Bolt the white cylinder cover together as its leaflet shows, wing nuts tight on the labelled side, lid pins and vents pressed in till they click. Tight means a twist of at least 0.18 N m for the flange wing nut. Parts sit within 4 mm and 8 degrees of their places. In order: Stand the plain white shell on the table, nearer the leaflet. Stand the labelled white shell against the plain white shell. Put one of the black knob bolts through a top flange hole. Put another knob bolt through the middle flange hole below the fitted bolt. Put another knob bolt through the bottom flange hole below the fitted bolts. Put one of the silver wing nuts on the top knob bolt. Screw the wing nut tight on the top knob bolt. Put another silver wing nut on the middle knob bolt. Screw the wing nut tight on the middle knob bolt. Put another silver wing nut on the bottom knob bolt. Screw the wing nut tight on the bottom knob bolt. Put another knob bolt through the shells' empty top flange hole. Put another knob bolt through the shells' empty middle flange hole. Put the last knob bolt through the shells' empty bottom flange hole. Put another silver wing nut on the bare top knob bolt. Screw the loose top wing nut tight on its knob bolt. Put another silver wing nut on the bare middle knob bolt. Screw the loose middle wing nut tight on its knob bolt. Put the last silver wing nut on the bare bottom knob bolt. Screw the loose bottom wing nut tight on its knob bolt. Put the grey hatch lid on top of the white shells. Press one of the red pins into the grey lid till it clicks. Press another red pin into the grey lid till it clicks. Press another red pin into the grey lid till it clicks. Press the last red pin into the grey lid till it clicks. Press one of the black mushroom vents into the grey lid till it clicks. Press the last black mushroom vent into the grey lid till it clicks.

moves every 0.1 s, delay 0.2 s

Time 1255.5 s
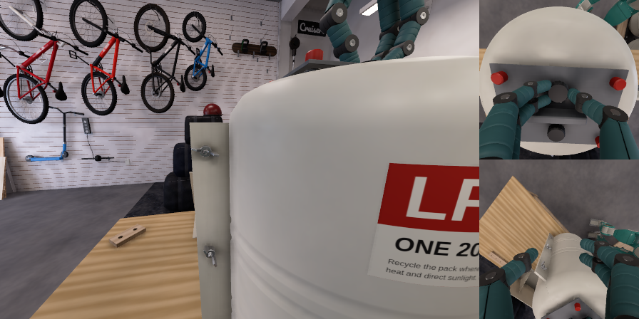C512 R611470287500600500454500411059t500461646i512538646m488537647e605443219 L539483303500600497402500482021t500520644i512481646m488482646e466441316 E534512

L500510500
hold
L500511500t500471486i500523491
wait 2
L500509500
L500507500
L500505500
L500502500
L500501500
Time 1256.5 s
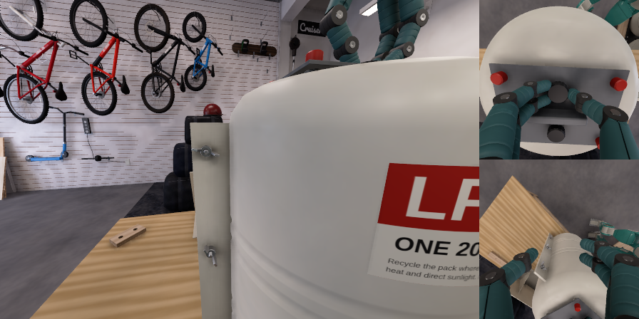C512 R611470287500600500454500411059t500461646i512538646m488537647e605443219 L539483303501600497402500482021t500520644i512481646m488482646e466442317 E534512

L500500500
hold
L500500500
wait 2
L500499500
L500498500
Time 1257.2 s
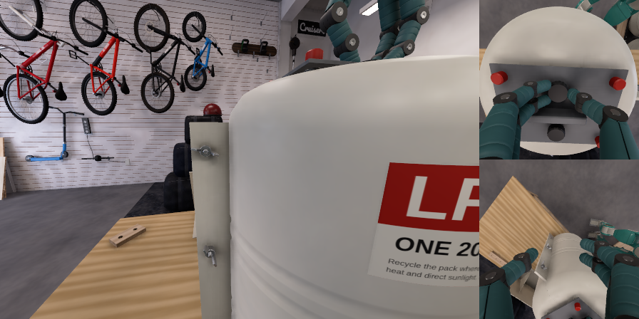C512 R611470287500600500454500411059t500461646i512538646m488537647e605443219 L539483303500600497402499482021t500520644i512481646m488481646e466442316 E534512

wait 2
L500499500t500485494i500513496m500512496
L500500500t500501500i500501500m500501500
Lt500501500i500499500m500499500
Lt500502500i500497500m500498500
Lt500502500i500496500m500497500
Lt500505500i500493500m500494500
Lt500506501i500495500m500494500
Lt500503501
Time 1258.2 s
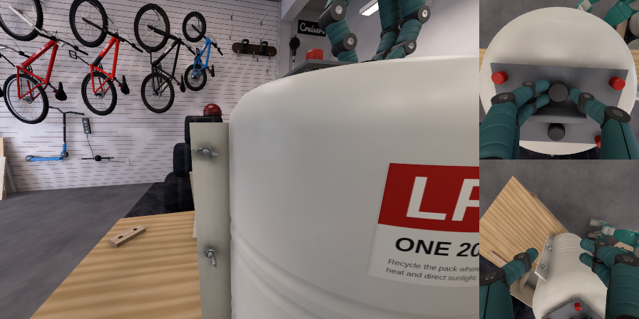C512 R611470287500600500454500411059t500461646i512538646m488537647e605443219 L539483303500600497402500482028t500523645i512478647m488478647e466441316 E534512

hold
L500497500t500501500
L500493500
L500487500e501492496
L500482501e501490495
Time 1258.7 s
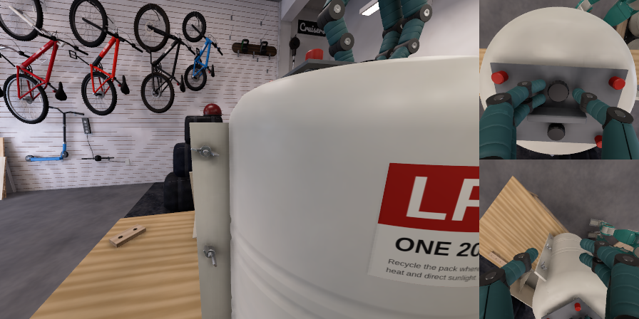C512 R611470287500600500454500411059t500461646i512538646m488537647e605443219 L539482303500600497402500482038t500528646i512473647m488473647e466441316 E534512

L498482507e500491496
L497486515
L496492524
L494498531
L494501533e493498501
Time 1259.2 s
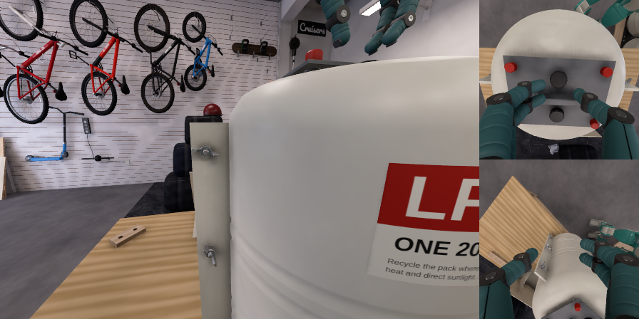C512 R611470287500600500454500411059t500461646i512538646m488537647e605443219 L538474306500600497402500482039t500529645i512473647m488473647e466437315 E534512

L494502531e495493499
L496506521
L498512511
L500512504
L500510501
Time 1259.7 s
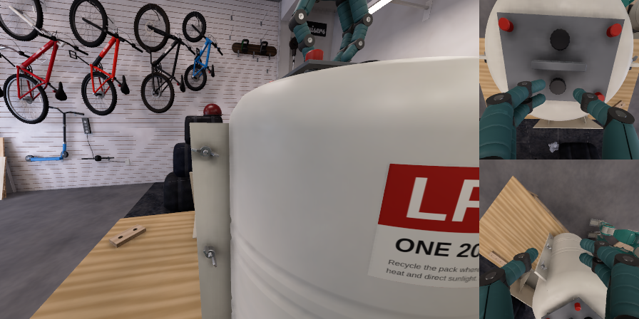C512 R611470287500600500454500411059t500461646i512538646m488537647e605443219 L535475321500600496402500482039t500529645i512473647m488473647e463437315 E534512

L500505500
hold
hold
L500502500
L500505500
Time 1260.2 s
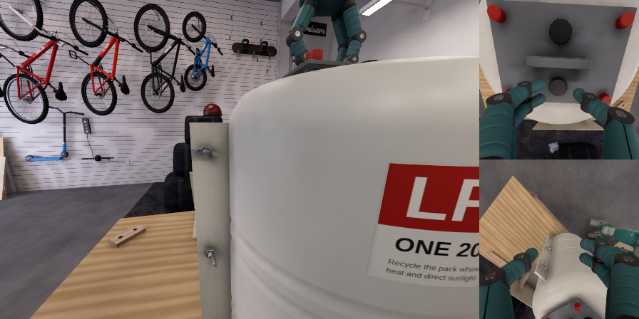C512 R611470287500600500454500411059t500461646i512538646m488537647e605443219 L535479322500600497402500482039t500529645i512473647m488473647e463439316 E534512

L500507500
L500508499
L500507499
L501505500
hold
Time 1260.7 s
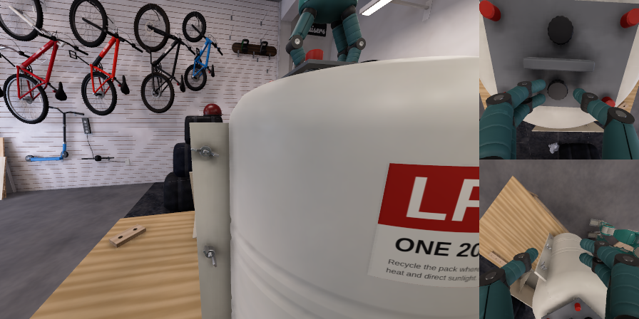C512 R611470287500600500454500411059t500461646i512538646m488537647e605443219 L535482322500600497402500482039t500529645i512473647m488473647e462440317 E534512

L500501500
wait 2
Lt500496500i500505500m500504500
Lt500495500i500506500m500505500
Lt500495500i500506500m500505500
Lt500495500i500506500m500505500
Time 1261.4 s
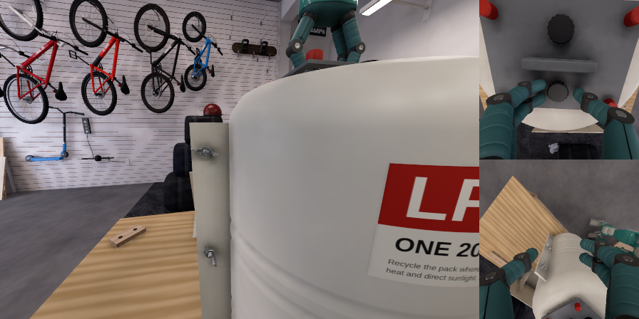C512 R611470287500600500454500411059t500461646i512538646m488537647e605443219 L535483322500600497402500482038t500528645i512474647m488473647e462441317 E534512

Lt500495500i500506500m500505500
Lt500495500i500501499m500505500
Lt500495498i500506498m500504499
Lt500483493i500515494m500512495
Lt500478490i500520493m500517493
hold
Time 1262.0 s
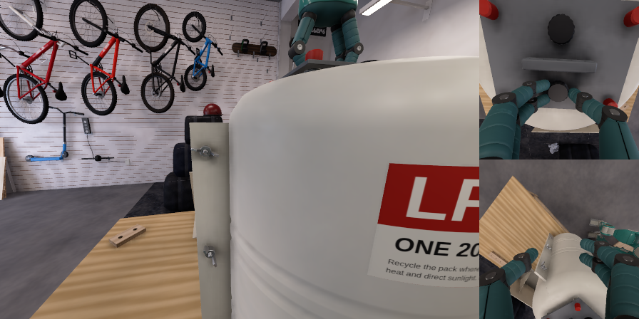C512 R611470287500600500454500411059t500461646i512538646m488537647e605443219 L535483322500600497402500482023t500521645i512480647m488480647e462441317 E534512

Lt500479491i500519493m500516494
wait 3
L500499500
L500498500
hold
Lt500477490i500520493m500517494
R500500500 Lt500474488i500523491m500520492
Lt500472486i500525490m500522491
Lt500477489i500520492m500518493
L500499499t500492497i500507498m500506498
L500500499t500501500i500499500m500499500
Lt500502500i500498500m500498500
Lt500503500i500497500m500497500
Lt500504500i500496500m500496500
Lt500509500i500490500m500490500
